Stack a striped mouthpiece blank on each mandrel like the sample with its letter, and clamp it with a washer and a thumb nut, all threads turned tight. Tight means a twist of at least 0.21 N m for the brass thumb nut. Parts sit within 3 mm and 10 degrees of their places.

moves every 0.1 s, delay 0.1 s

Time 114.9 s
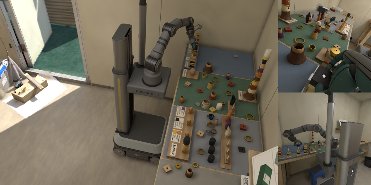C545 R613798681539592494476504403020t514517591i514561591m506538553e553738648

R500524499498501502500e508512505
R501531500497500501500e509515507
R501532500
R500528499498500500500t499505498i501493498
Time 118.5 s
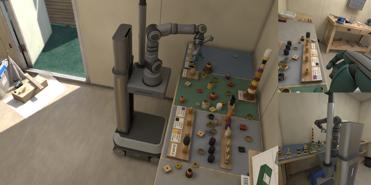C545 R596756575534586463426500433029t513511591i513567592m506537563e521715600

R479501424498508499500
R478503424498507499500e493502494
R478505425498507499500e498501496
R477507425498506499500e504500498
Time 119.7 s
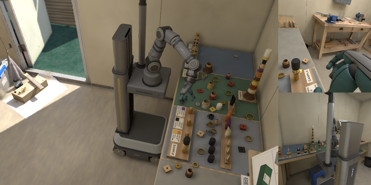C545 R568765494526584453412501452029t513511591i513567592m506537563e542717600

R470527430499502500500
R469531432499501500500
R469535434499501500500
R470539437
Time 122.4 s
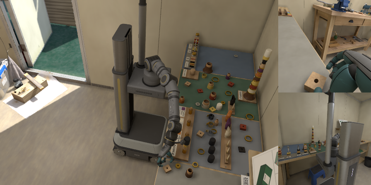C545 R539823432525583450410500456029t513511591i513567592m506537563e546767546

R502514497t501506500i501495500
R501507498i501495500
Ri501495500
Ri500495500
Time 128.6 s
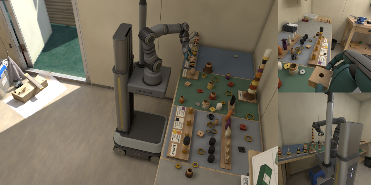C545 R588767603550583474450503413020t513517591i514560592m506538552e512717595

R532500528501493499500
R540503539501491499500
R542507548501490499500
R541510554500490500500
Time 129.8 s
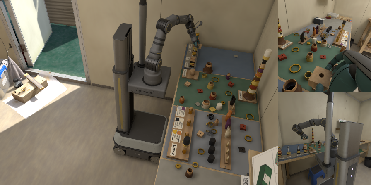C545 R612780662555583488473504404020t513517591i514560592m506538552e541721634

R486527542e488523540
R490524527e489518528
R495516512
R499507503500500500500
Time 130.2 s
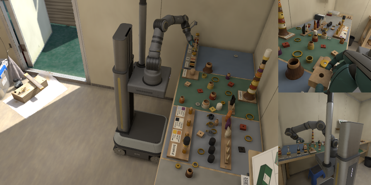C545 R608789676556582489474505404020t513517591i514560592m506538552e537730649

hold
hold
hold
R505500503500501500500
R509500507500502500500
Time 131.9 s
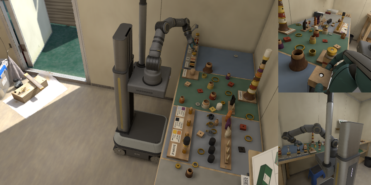C545 R612798681556582487471505404020t514516591i514560592m506538552e541738657

R500506499499499501500
R500514500
R501524500498499502500e500513510
R501529500497499501500t500506498i501493498e499517513
R500525499497499501500t500502500i500498500e499516513
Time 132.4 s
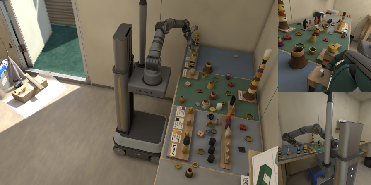C545 R612802681555583486472503404020t514517591i514560592m506538552e541740658

R500517499t500499500i500501500
Rt500498500i500501500
Rt500497500i500501500
Rt500497500i500502500
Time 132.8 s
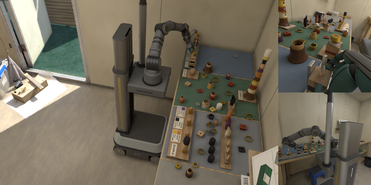C545 R612810681554583485473500404022t514515591i514562592m506538552e541745661

Rt499495500i499506499m500500501
Rt498497500m500499505
Rt499499500
R500498499i500501500m500500505
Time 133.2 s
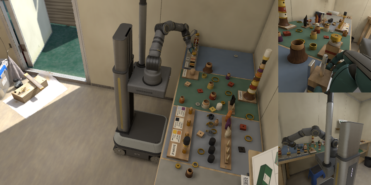C545 R612810681554583485473500404029t513511591i513567591m506538554e541745661

R500488499m500500505
R501474499
R503455496m500499503
R506442493
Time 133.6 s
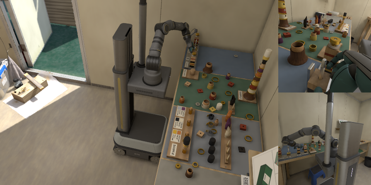C545 R612806681554583485473500404029t513511591i513568591m506537561e540743661

R510434487
R514433481500499500500
R520436473499496500500
R525440468499493501500
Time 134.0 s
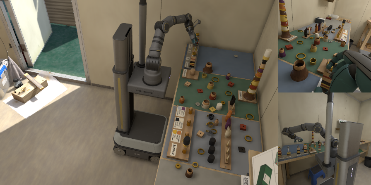C545 R615783677554583485473500404029t513511591i513568591m506536562e540736655

R530449462500488501500
R533460458500482502500
R533477457500477502500
R531494460500474503500
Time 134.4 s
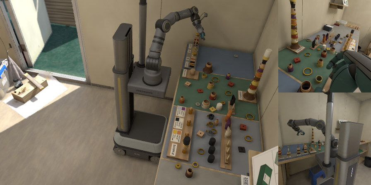C545 R625764665554584493487500401029t513511591i513568591m506536562e540727644

R526513466500473503500
R522530471500474503500
R517546478500478502500
R512556484500483501500
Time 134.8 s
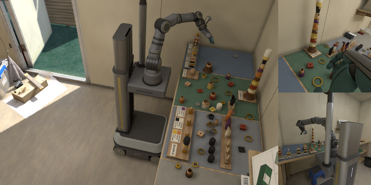C545 R635767652550586510520500402028t513511591i513568591m506536562e538720631

R506553491500489501500
R502542495
R501524498500498500500
R500511499
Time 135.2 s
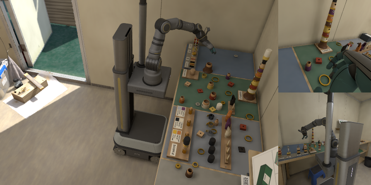C545 R638785649546587518536500407028t513511591i513568591m506536562e539719630

R500502499
hold
hold
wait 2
B500496500
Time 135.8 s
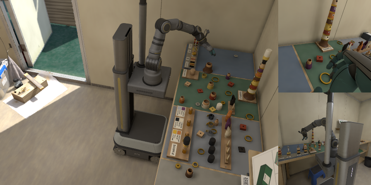C545 R638788648547587518536500407028t513511591i513568591m506536562e539720631

B500489500
B500480500
B500472500
B500464500
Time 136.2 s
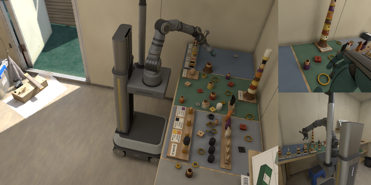C545 R637788644547587518536500407028t513511591i513568591m506536562e538720627

B500457500
B500450500
B500444500
B500439499
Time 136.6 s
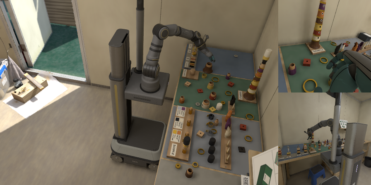C545 R633788627547587518536500407028t513511591i513568591m506536562e534720609

B500435499
B500432500
B500430500
B500428500
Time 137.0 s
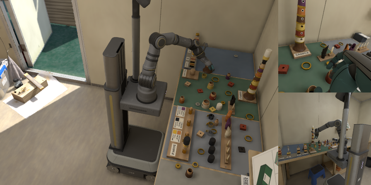C545 R626788600547587518536500407028t513511591i513568591m506536562e527720583

B500428500
B500428500
B500430500
B500432500
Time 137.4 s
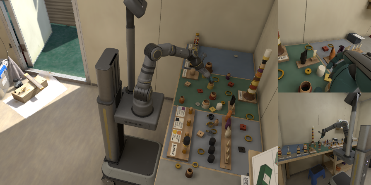C545 R618788571547587518536500407028t513511591i513568591m506536562e519720553

B500436499
B500440499
B500445500
B500451500
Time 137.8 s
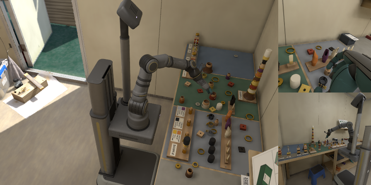C545 R611788543547587518536500407028t513511591i513568591m506536562e512720526

B500459500
B500466500
B500473500
B500481500
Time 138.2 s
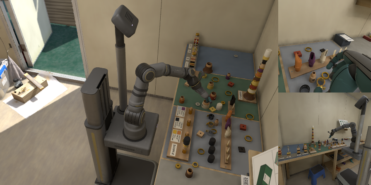C545 R607788525547587518536500407028t513511591i513568591m506536562e508720509

B500490500
hold
hold
hold
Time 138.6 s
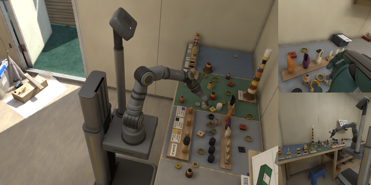C545 R605788520547587518536500407028t513511591i513568591m506536562e506720503

hold
R503496495500494501500
R508493489500488501500
R519493475499480502500
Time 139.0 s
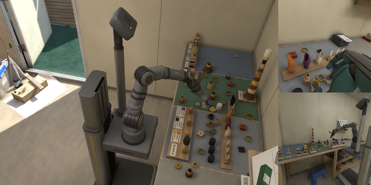C545 R606788521546587518538500407028t513511591i513568591m506536562e506720503

R530496462499475503500
R539502451499473503500
R543507447499474502500
R543511446498475501500
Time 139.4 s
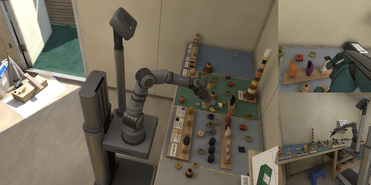C545 R615787509536589529562501422028t513511591i513568591m506536562e509718496

R543514445498476501500e540511474
R543518445498477501500e545517465
R544522445498477500500e548524455
R545526445498476500500
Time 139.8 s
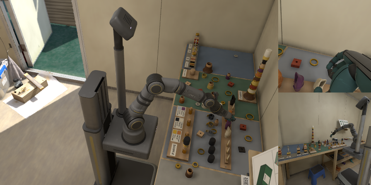C545 R630792490523590536583501444028t513511591i513568591m506536562e522722487

R545530445499475500500
R542535447499475500500
R536540453499475500500
R530543462499477500500
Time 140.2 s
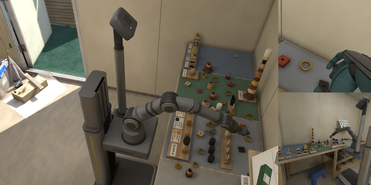C545 R645803470511592538596500472028t513511591i513568591m506536562e540737468

R520542474499480500500
R511536484499485499500
R504522493500491499500
hold
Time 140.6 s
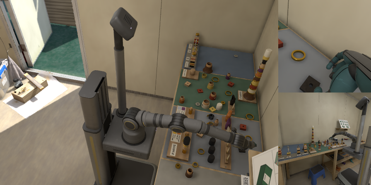C545 R653817459500593538600501498028t513511591i513568591m506536562e552764459

R501502500
hold
R500500500
hold
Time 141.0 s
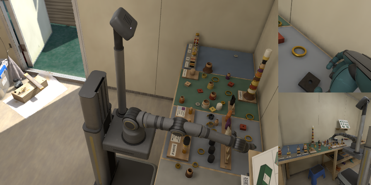C545 R654820459500593538600500501028t513511591i513568591m506536562e553769458

hold
R499507504
R498518510499500500500
R498524512
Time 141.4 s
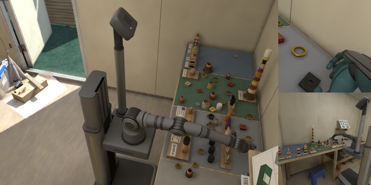C545 R654821459500593538600500501028t513511591i513568591m506536562e553768458

R499524510
R499518506t501506499i501495500
R499510503
R500504501i500495500
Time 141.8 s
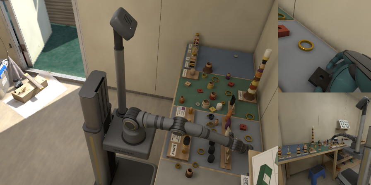C545 R653829463500593537600500501027t513512591i513567591m506536562e553769459

Rt500502500i500495500
Rt499497500i500499500
Rt499500500i500497499m500500499
Rt500504499i501495498m500500497
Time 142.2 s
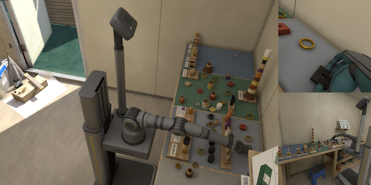C545 R653830463500593537600500501021t514515590i514562591m506536562e553769459

Rt501507499i501494498
Ri501493498m500500497
R499499500t501508499i501493499m500500497
hold
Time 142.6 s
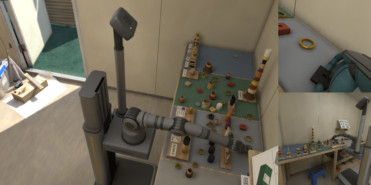C545 R653830463500593537600500501020t514516590i514560591m506536558e553769459

Ri501492498m500500497
hold
R499500500
Rt500508498m500500498
hold
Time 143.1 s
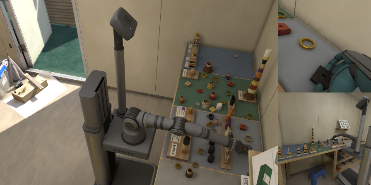C545 R653830463500593537600500501020t514517591i514561591m506536555e553768459

R500497500
R500487500m500501499
R499473501500502500500
R495455505500507500500
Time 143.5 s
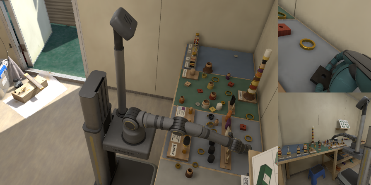C545 R653829463499593537600500501020t514517591i514561591m506537553e553768459

R490444512501513501500
R482440523501518501500t501505498i501495498
R474444532501521501500t500503499i500497499
R467450539500521501500m500500501
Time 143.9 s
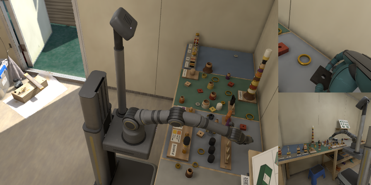C545 R650811468504593537599501488020t514517591i514561591m506537553e547749463

R464456543500521501500t500504499i501495499
R462462547501521501500i501494499
R460466550501522501500t500505498i501493498m500500499
R458471552501522501500t501506498
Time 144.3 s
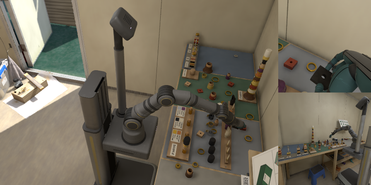C545 R638794483514592536592501461020t514517591i514561592m506537554e532728479

R458475554501522501500t501507498i501492497
R457479554501522501500
R457483555500523501500
R456489555500524501500
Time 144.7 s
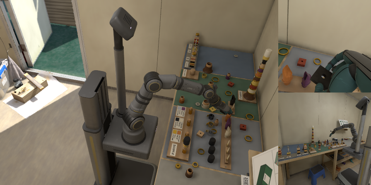C545 R623784503523592533578503437020t514517590i514561591m506537553e516720493

R457494555500525500500
R461502551500526500500
R466509544499525500500
R477516530499521500500
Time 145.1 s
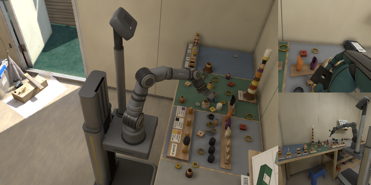C545 R608782522532591526555504416020t514517591i514561591m506537553e508719499

R487517517500516500500
R495512506t500505499i501494499
Rt500503499i501496499
Rm500500501
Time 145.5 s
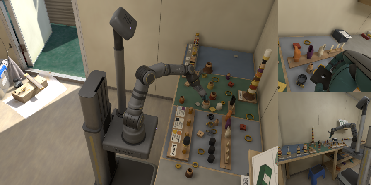C545 R602788531537591518535504406020t514517591i514561591m506537553e508722507

hold
Ri500496499m500500502
hold
hold
